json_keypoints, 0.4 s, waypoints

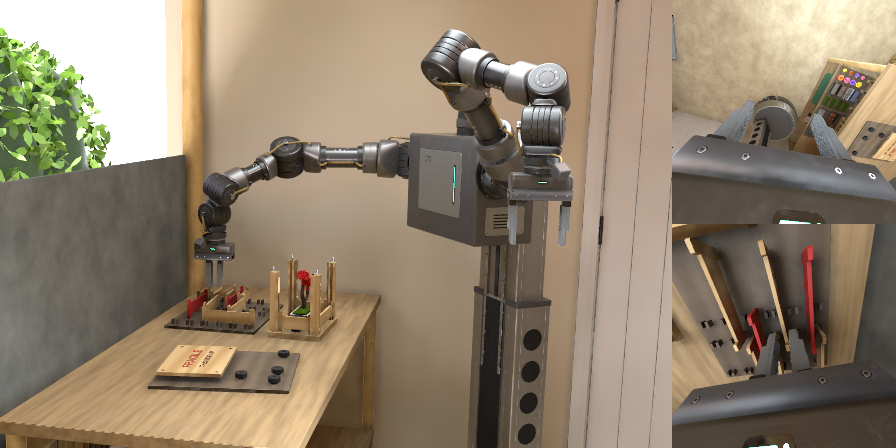R 635 -420 96, 0 0 -100, 87 -50 0, 16. L 280 610 383, -1 0 -100, 89 -46 -1, 80. Base. Camera 1182 1769 618, -39 -91 -15, -92 39 2
{"right": {"points": [635.0, -420.0, 215.8, 619.5, -411.4, 95.8, 650.4, -429.3, 95.8]}, "left": {"points": [280.4, 610.4, 502.9, 324.1, 587.6, 382.6, 235.2, 633.2, 383.2]}, "base": [0.0, 0.0, 0.000]}

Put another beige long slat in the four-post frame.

{"right": {"points": [634.3, -419.7, 175.5, 618.9, -411.1, 55.5, 649.8, -429.0, 55.5]}, "left": {"points": [280.5, 610.8, 502.8, 324.3, 587.8, 382.6, 235.4, 633.3, 383.0]}}
